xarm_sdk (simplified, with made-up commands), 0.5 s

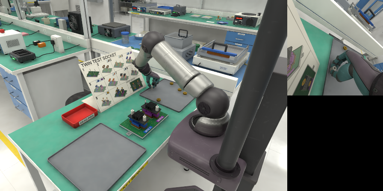R 579 -349 26, 0 0 -100, -26 -97 0, 6, tips 15 35 124, 24 57 125, 6 57 125, -10 40 60, -21 40 55. Base. Camera -96 616 680, 52 -67 -53, -79 -62 1
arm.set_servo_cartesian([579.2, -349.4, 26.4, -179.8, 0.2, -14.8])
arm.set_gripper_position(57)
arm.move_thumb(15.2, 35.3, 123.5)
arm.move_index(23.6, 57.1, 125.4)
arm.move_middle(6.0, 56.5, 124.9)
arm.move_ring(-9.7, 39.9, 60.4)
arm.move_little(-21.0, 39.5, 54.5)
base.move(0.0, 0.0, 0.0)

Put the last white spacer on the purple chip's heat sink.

arm.set_servo_cartesian([578.9, -350.0, 46.6, -179.8, 0.3, -14.8])
arm.set_gripper_position(0)
arm.move_thumb(15.0, 42.1, 121.6)
arm.move_index(23.0, 51.7, 124.4)
arm.move_middle(6.1, 53.6, 123.9)
arm.move_ring(-9.7, 41.6, 56.0)
arm.move_little(-21.4, 41.4, 51.5)
